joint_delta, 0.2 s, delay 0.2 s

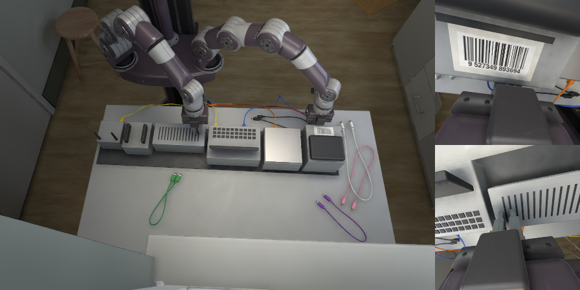R joints -49 32 11 84 -8 47 55, 387 160 96, 15 2 -99, -1 -100 -2, 13. L joints 61 47 7 71 11 51 -69, 340 630 48, 16 -1 -99, -2 -100 1, 10. Torso joints 619. Base. Camera 914 281 1139, -41 -3 -91, -4 100 -2

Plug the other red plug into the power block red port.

R502510508502512488496500 L491511495484508503506495 T499 B500500501
